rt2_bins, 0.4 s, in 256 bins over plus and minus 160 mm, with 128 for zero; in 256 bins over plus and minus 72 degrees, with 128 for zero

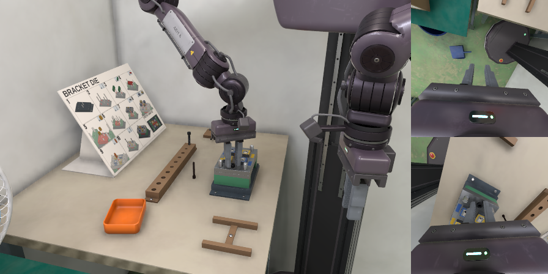R 132 -217 92, -1 0 -100, 82 -58 -1, 17. L 299 139 185, 1 0 -100, -86 -50 0, 24. Camera 842 251 531, -72 -57 -39, -62 79 -1

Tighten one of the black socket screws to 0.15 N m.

0 128 128 128 129 128 217 215 128 128 128 128 128 128 199
